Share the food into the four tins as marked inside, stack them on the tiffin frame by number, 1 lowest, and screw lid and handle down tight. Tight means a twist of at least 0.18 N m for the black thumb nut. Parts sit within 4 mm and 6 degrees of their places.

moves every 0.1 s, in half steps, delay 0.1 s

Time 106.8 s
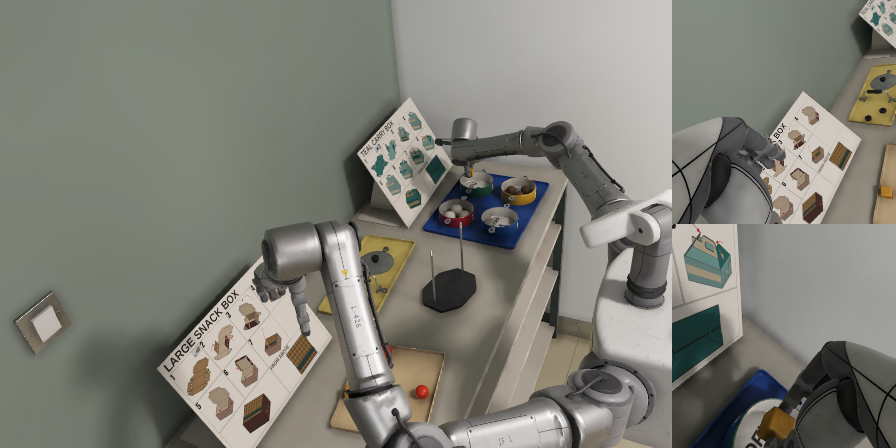C534 R576780709500600500542500591011t515530634i517569635m507547573r489545565e622714616 L450686459500600500551500414104t509510633i525388635m506387635r489387631e494698384

R501500497t502504499
R497514499t502504499
R494530500t502504499
R496544500t502504500
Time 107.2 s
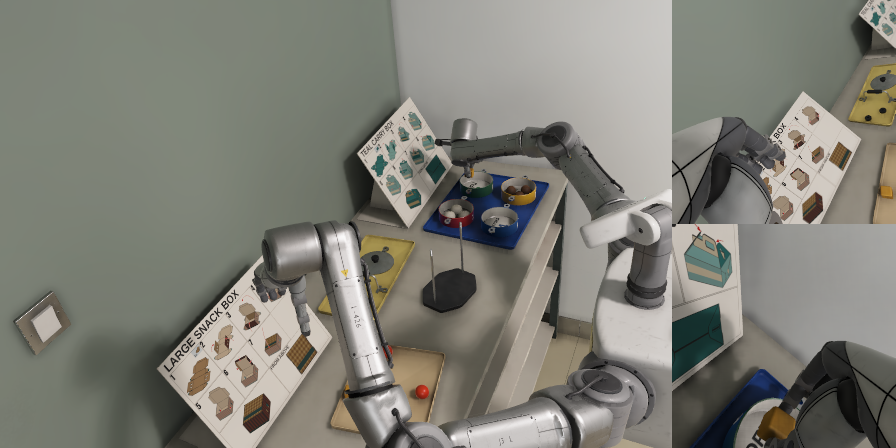C534 R576781709500600500542500591011t515531634i517569635m507547573r489545565e622715616 L450686459500600500551500414104t509510633i525388635m506387635r489387631e494698384

R499548498t502504500
R504538498t502504499
R503524497t502504499
Rt502504499
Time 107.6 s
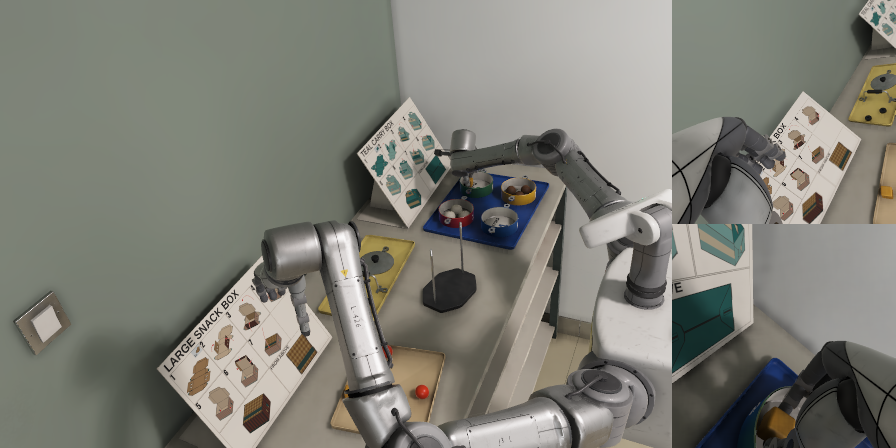C534 R575791710500600500542500591011t515531634i517569635m507547573r489545565e620720617 L450686459500600500551500414104t509510633i525388635m507387635r489387631e494698384

Rt502504499
Rt502504499
Rt502504499
Rt501503500i500497500
